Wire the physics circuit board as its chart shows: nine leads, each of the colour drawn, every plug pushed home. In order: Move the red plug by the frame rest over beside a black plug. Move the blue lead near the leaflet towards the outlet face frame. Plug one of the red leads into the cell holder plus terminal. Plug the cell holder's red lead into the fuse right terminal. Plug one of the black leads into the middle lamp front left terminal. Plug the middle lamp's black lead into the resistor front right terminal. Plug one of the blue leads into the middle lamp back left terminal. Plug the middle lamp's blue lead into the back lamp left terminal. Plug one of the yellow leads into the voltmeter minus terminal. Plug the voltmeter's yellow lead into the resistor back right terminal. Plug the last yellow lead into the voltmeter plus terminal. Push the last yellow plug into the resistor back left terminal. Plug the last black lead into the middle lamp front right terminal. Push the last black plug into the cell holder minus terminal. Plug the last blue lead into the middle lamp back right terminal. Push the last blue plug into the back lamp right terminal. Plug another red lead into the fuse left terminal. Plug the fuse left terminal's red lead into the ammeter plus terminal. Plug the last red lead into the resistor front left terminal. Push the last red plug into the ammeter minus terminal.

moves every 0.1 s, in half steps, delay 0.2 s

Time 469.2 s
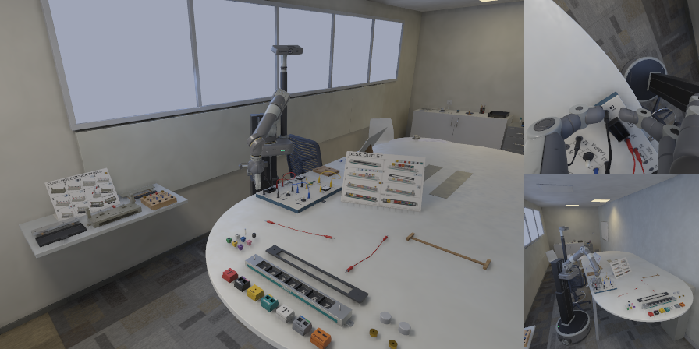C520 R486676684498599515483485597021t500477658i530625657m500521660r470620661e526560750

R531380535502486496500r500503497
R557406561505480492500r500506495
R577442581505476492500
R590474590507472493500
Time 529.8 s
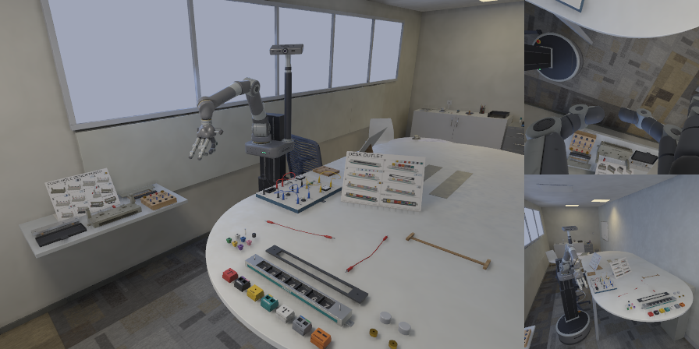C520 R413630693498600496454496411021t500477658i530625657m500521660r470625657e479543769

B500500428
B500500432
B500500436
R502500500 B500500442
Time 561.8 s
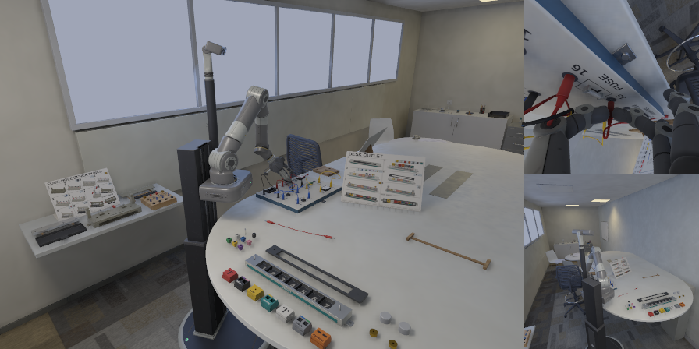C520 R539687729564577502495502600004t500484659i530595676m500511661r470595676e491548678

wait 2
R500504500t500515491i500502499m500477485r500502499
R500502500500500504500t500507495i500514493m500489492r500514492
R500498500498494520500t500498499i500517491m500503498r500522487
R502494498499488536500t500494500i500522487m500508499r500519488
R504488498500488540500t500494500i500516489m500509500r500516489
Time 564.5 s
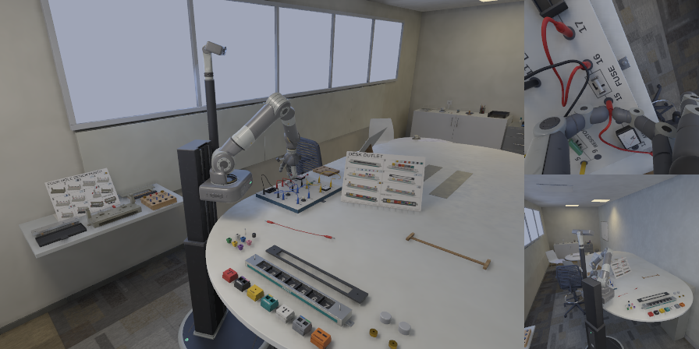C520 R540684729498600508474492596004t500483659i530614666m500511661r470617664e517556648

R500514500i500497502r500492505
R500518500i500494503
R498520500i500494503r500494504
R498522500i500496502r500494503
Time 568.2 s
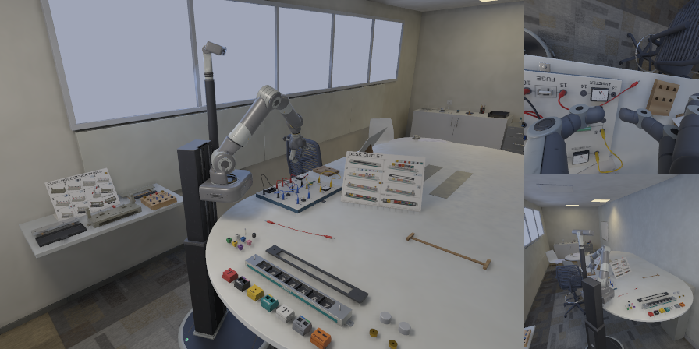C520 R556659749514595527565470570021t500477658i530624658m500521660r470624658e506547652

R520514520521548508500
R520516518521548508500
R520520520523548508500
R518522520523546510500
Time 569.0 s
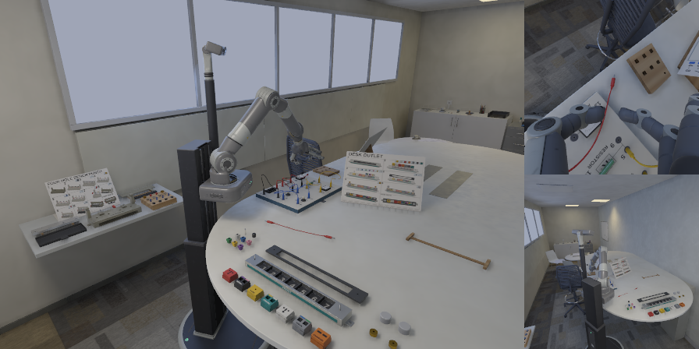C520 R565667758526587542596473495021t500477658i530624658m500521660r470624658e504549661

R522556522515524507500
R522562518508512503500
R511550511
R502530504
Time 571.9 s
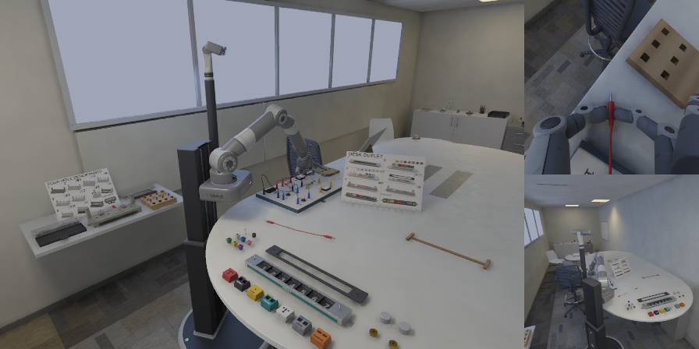C520 R575697775525587542596484476007t500483659i530624658m500514661r470624658e516574682

Ri500491507r500491507
R498498500t500514492i500492506m500480488r500492506
R498494500i500492505r500492505
R500484500t500511494i500492505m500484491r500492505
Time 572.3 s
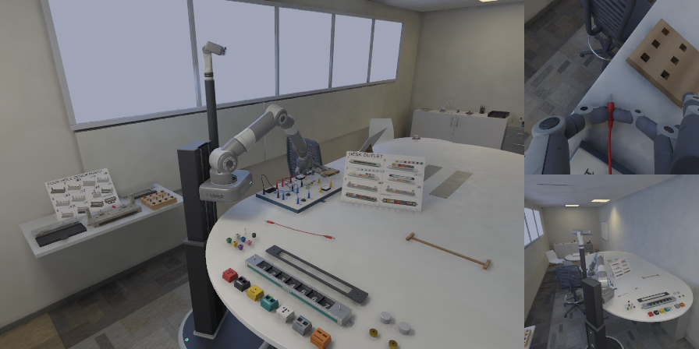C520 R575697775525587542596484476005t500484657i530616664m500512659r470617664e516574682

R500478498t500507497i500492505m500489495r500492505
R500486498t500506497i500492505m500490496r500492505
Ri500492505m500490495r500492505
Ri500492504r500492504
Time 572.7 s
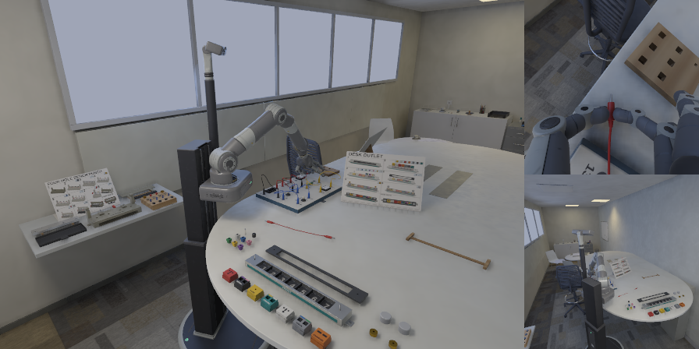C520 R575694775525587542596484476005t500484657i530607670m500512659r470607670e515573681

hold
Rt500508496m500488494r500496502
Ri500497501r500496501
R500498500
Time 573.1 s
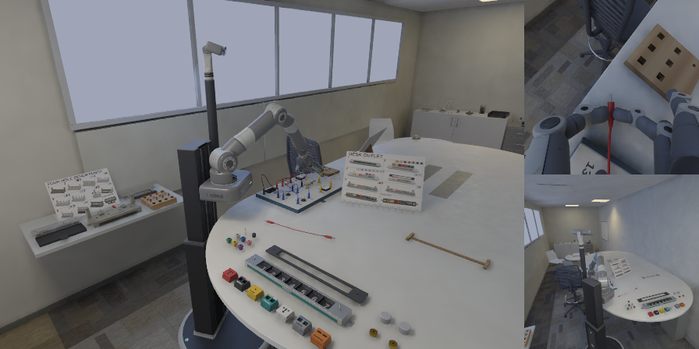C520 R575694775525587542596484476005t500484658i530599675m500512660r470599674e515572681

Rt500509495m500487493r500498501
Rm500486493
Rm500486492
R500488500m500485492
R500464500t500510494
R495444491494496501500m500484491e496472478
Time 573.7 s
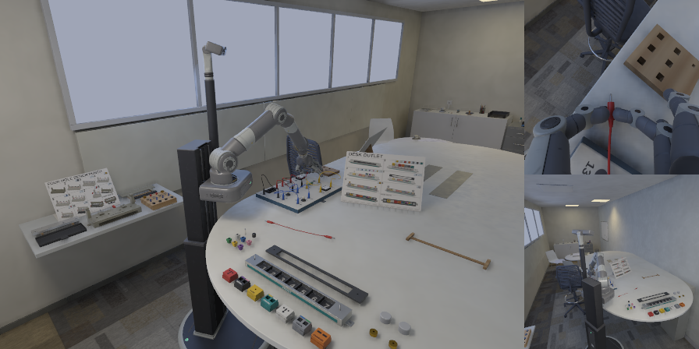C520 R575693775525587542596484476004t500484658i530595676m500512660r470595676e515572681

R486438479484486503500
R481444470474476502500t500511494m500482490
R473462465468468501500t500513492m500480488
R469478461462472501500t500514491m500478486
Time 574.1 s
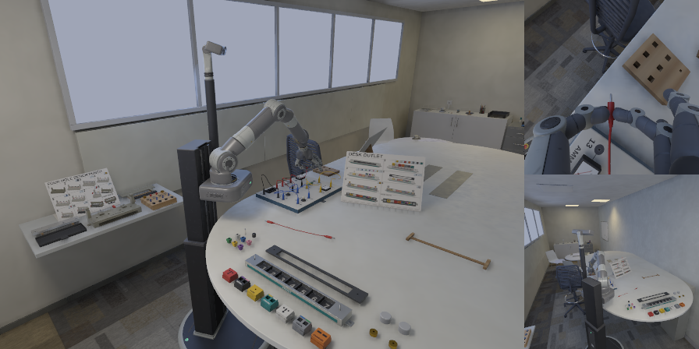C520 R573681772522591536597483485004t500484658i530595676m500512660r470595676e514567677

R466484455456488498500t500515490m500477485
R464482455452500496500
R464484457450506496500
R468486457448508495500
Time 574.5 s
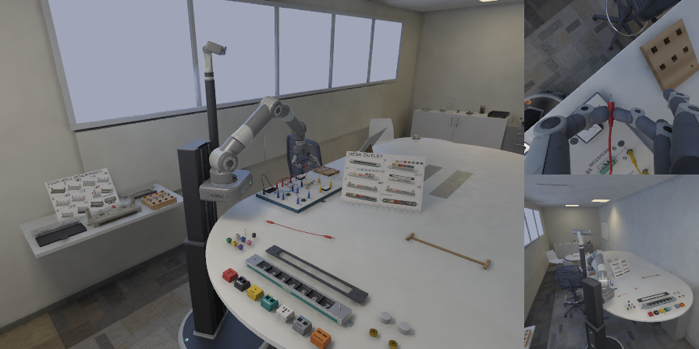C520 R566676762519598511598481505004t500484658i530595676m500512660r470595676e508563679

R468488455448508495500
R466490455450510496500
R466490453450514496500
R464492449452516498500
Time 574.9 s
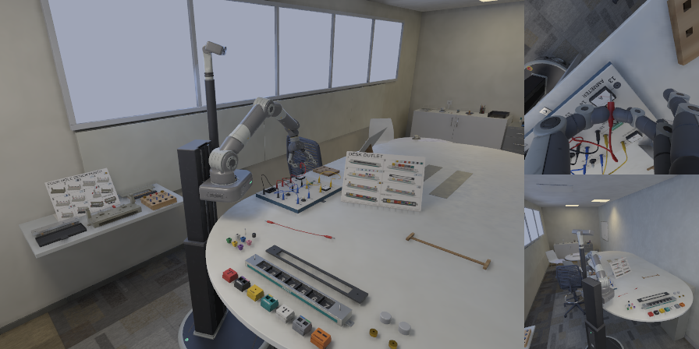C520 R559673752521594475598480506004t500484658i530595676m500512660r470595676e499564691

R463496446454518498500
R468516453462516499500
R480546474476510500500
R493558489486504501500
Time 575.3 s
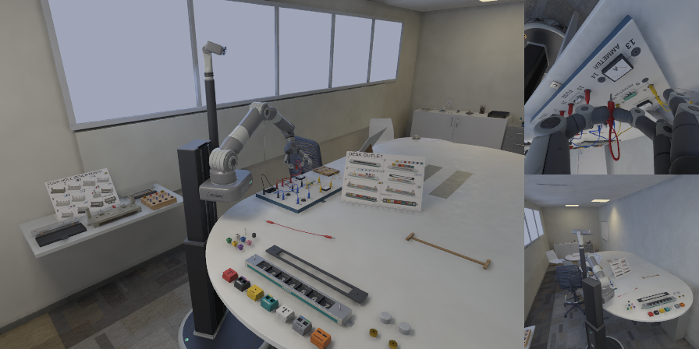C520 R551671740518580443598479501004t500484658i530595676m500512660r470595676e493572702

R498544496t500514492i500499500m500479487r500499500
R498524498498500500500t500510494i500497501m500484491r500497501
Rt500507496i500497501m500489494r500497501
R500502498i500499501r500499500
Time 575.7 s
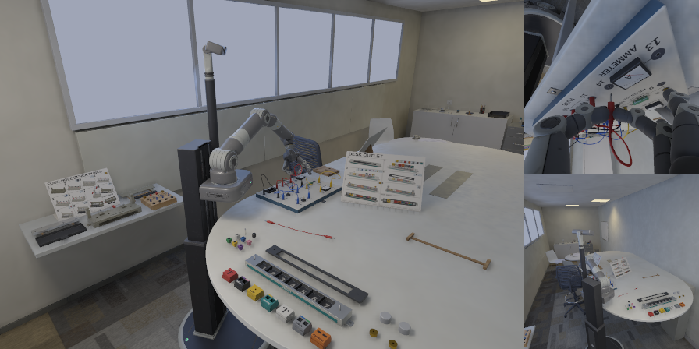C520 R549681738515575436598479500004t500484658i530594676m500512660r470594677e493581708

Ri500501500r500501500
hold
hold
Rt500508495m500488493r500501499
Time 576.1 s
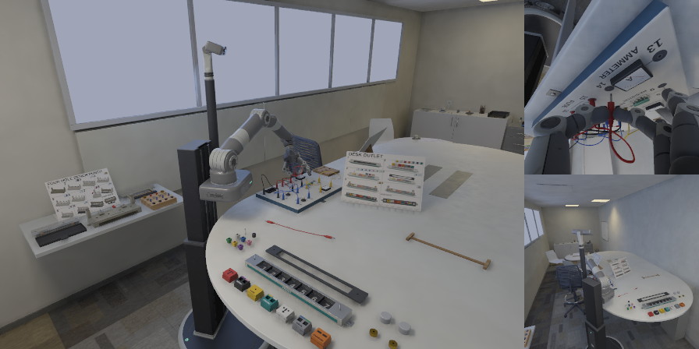C520 R549682738516575436598479500004t500484658i530593677m500512660r470593677e493582708

Ri500501499
R500504500t500509495m500487493
R498512500m500486492
R498514498t500509494
R498510496t500510494m500485492
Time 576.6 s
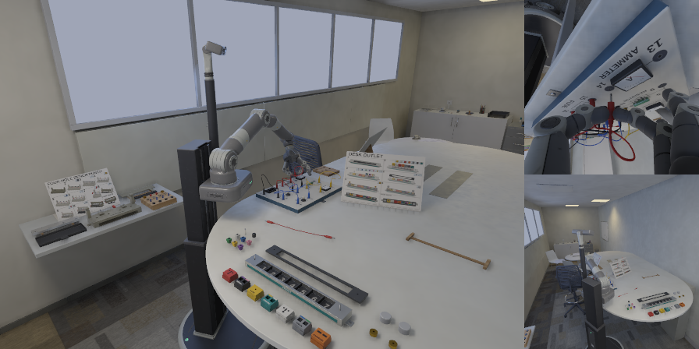C520 R549682738516575436598479500004t500484658i530594676m500512660r470594676e493582708

R500506496m500485491
R500504496
R500504496
R500504498
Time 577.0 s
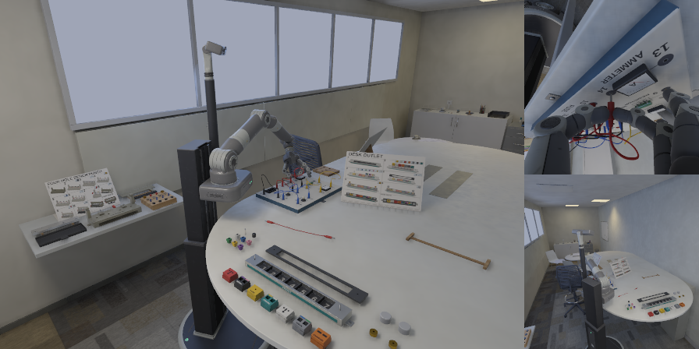C520 R549685737516575436598479500004t500484658i530594676m500512660r470594676e494583708

R500504500
hold
hold
Rt500511493m500484490
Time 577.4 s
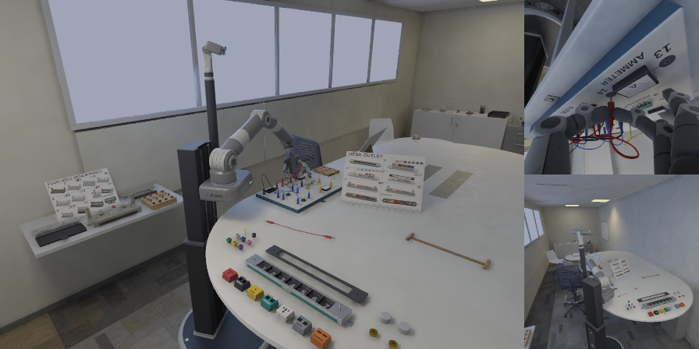C520 R549686737516575436598479500004t500484658i530594676m500512660r470594676e494584708

hold
Rm500482490
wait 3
Rt500512493m500482489
hold
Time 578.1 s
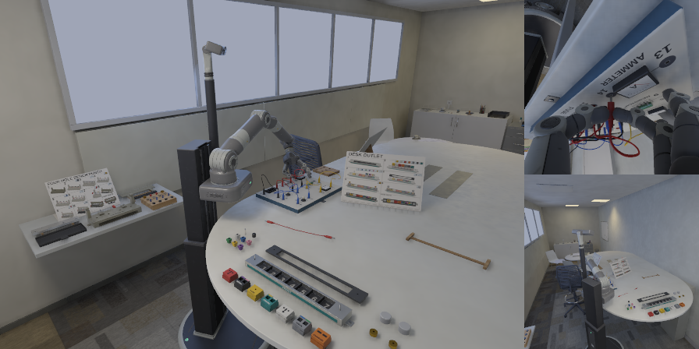C520 R549686737516575436598479500004t500484658i530594676m500512660r470594676e494584708

R500500500
R504500502t500513492m500480488
R506502505t500514491m500479487
R508502505
Rt500515490m500477485
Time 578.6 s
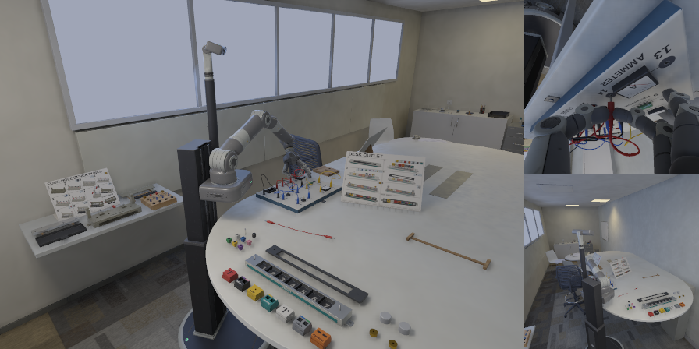C520 R549686737516575436598479500004t500484658i530594676m500512660r470594676e494584708

R506506501
R506510501
R504512500
R504512498
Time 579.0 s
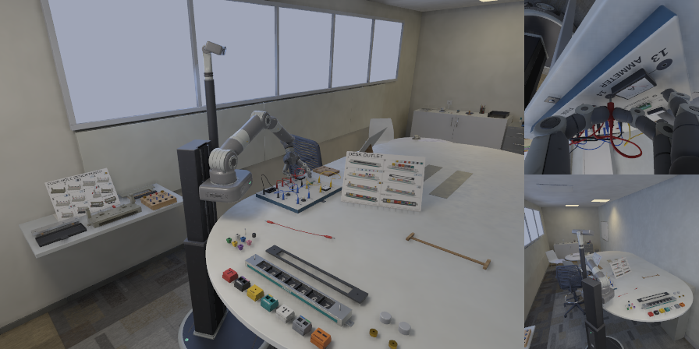C520 R550686738515575436598479499004t500484658i530594676m500512660r470594676e494585709

R506512499
R506512499
hold
hold
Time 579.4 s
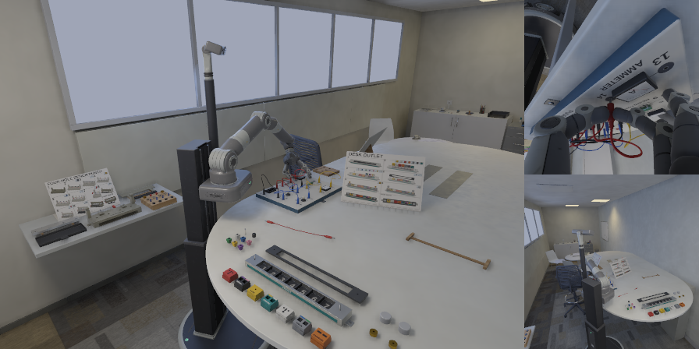C520 R550687738515575436598479499004t500484658i530594676m500512660r470594676e494586709

hold
hold
R508506501
R510506501
R510510501
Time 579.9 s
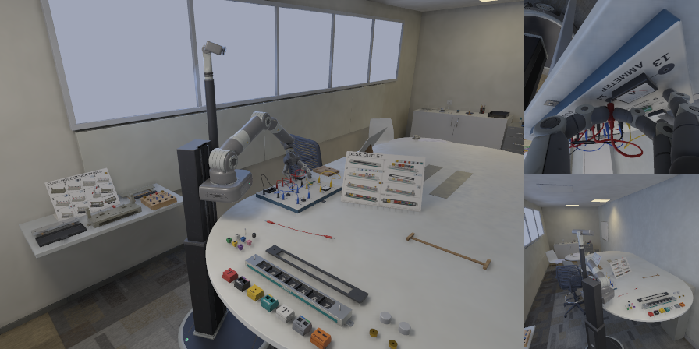C520 R550687738515575436598480499004t500484658i530594676m500512660r470594676e494587709

R508512499
hold
hold
R508512497
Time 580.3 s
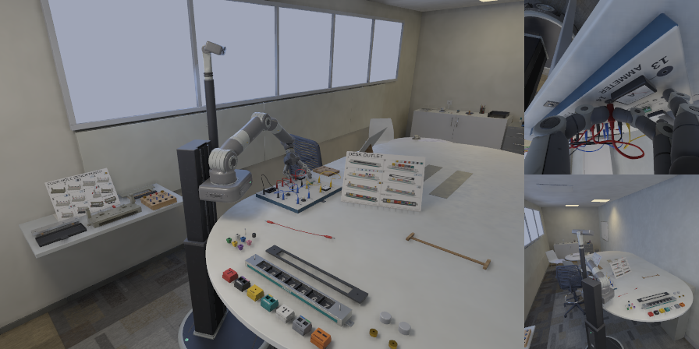C520 R550688739515575436598480499005t500484658i530594676m500512660r470594676e495588710

R506516497
hold
hold
hold
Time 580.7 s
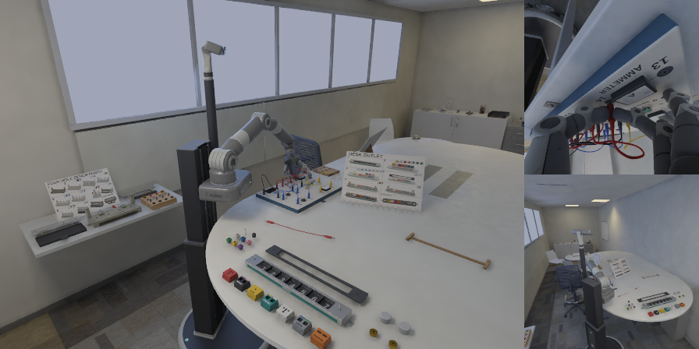C520 R550688739515575436598480499005t500484658i530594676m500512660r470594676e495588710

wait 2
R508510497t500508496m500487493
R508506497502500498500t500501500m500499500
R509498495518498498500t500498500m500501500
R507488493534496497500t500497500m500503500e518408437
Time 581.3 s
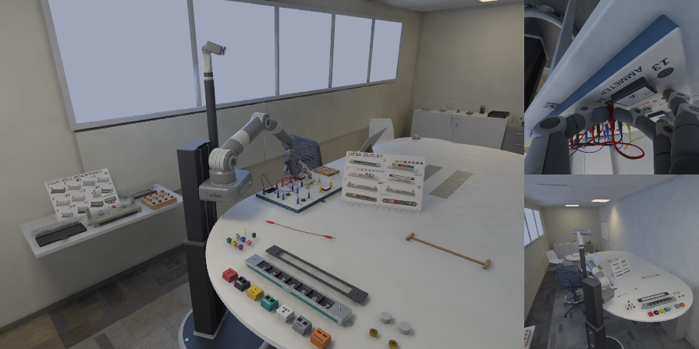C520 R550688739515575436598479499005t500484658i530594676m500512660r470594676e495588710

R503476492543494496500t500496499m500504500
R501472494547494496500t500496500i500509496m500507500r500509496
R500478496546496498500t500496499i500516491r500516491
R500488496546496498500t500498500i500521488m500503500r500517491
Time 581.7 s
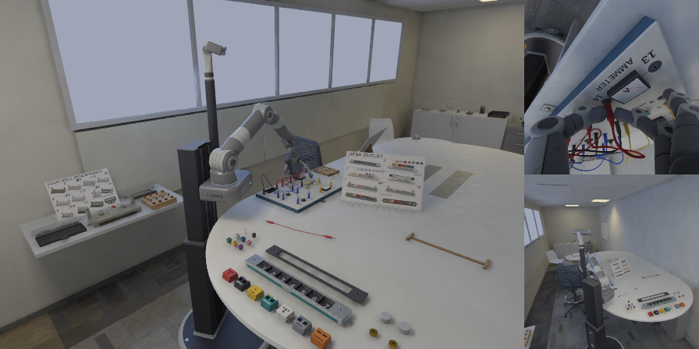C520 R551687738519587454597478498011t500480658i530594676m500514660r470594676e497572699

R501494492546496498500t500501500i500519487m500501500r500516490
R501496492542496498500t500506500i500517488m500495500r500517487
R500498496526498498500r500513490
R500500498510498501500t500505500m500495500
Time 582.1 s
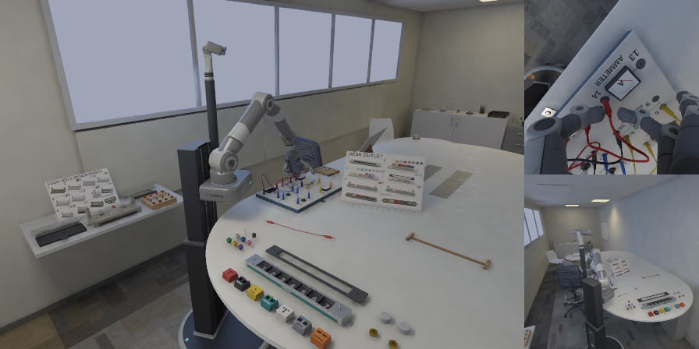C520 R552684738522597486597477493018t500477658i530614665m500519660r470612667e497555681

Rt500499500m500495500
R502500500m500495500
Rm500495500
Rm500495500
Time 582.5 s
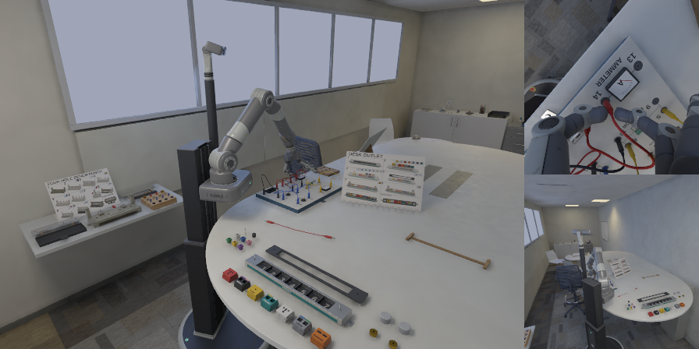C520 R551684738522597498597477492009t500482658i530625657m500514660r470625657e497551675

Rt500503499i500499501m500497498r500499501
Rt500507496i500496504m500492494r500495504
Rt500512495i500493506m500486491r500493506
Rt500512494i500492507m500486491r500493506
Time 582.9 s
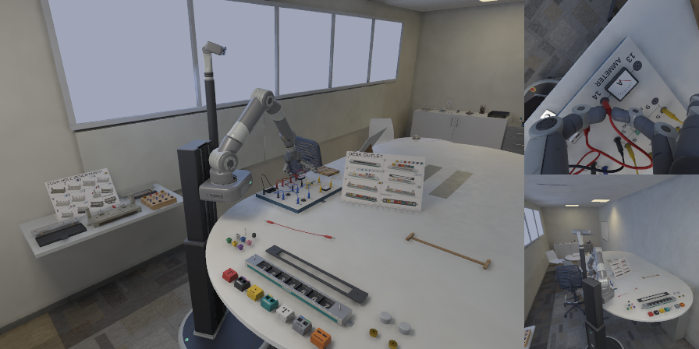C520 R551684738522597498597478492006t500479658i530625657m500509660r470625657e498551675

R502502498i500492506r500492506
Rt500512494i500492506r500492506
R502506498i500492506m500485491r500492506
R502510500i500492505r500492505
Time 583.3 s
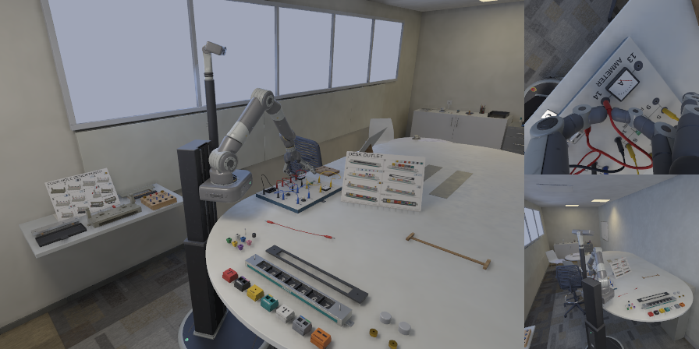C520 R551684738522598498597478492005t500481658i530617664m500509660r470617663e498551675

R502514498i500493505r500492505
R504518498i500497502r500493504
R504520498i500496502r500493504
R504522498i500501499r500494503
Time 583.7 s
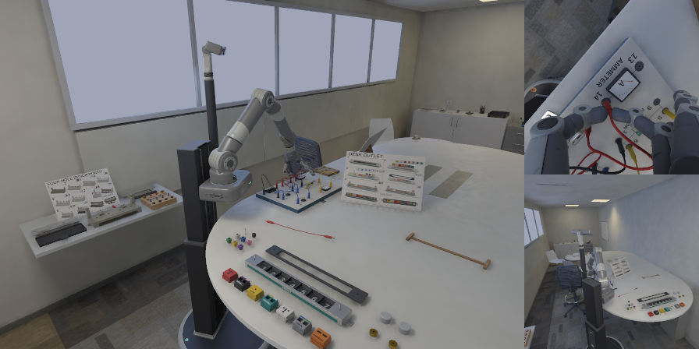C520 R551684738522598498597478492005t500481658i530607671m500509660r470607670e498551676

R504522496
R504518496i500506496r500496502
Rr500496502
hold
